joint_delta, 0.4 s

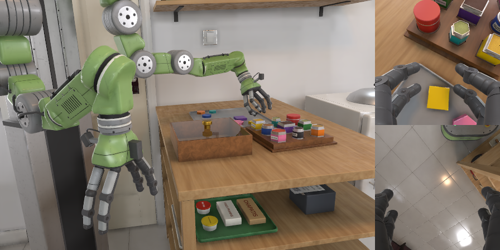R joints 11 -24 74 65 114 155 13, 451 -266 928, 0 0 -100, -1 100 0, 126, tips 18 -74 147, 18 74 147, -18 74 147, -18 -74 147. L joints 63 17 59 17 69 -107 42, 460 622 923, 54 -19 -82, -33 -94 0, 51, tips 18 34 147, 18 -34 147, -18 -34 146, -18 34 147. Torso joints 729. Base. Camera 830 -648 1226, -49 83 -27, 87 50 -4

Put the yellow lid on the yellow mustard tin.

R501501499500500499500500 L521528450487513483431501t500500500i500500500m500500500r500499500 B500500500
